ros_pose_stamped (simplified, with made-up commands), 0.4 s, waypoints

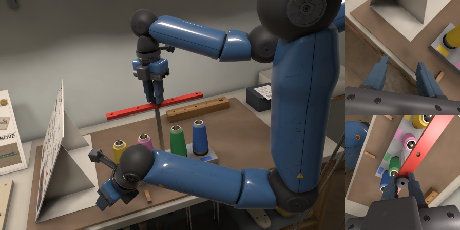R 528 240 278, 0 0 -100, 90 43 0, 23. L 398 476 119, 58 20 -79, 32 -95 0, 54. Base. Camera -213 606 694, 75 -43 -51, -54 -83 -10
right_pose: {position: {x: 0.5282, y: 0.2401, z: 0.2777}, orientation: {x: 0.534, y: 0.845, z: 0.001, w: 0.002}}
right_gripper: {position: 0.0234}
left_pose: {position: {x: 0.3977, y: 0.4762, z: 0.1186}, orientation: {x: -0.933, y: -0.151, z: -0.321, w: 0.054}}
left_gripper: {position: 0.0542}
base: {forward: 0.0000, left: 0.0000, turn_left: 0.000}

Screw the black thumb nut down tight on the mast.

right_pose: {position: {x: 0.5280, y: 0.2410, z: 0.2763}, orientation: {x: 0.846, y: 0.533, z: 0.003, w: -0.001}}
right_gripper: {position: 0.0000}
left_pose: {position: {x: 0.3979, y: 0.4766, z: 0.1182}, orientation: {x: -0.934, y: -0.151, z: -0.321, w: 0.054}}
base: {forward: 0.0000, left: 0.0002, turn_left: 0.000}
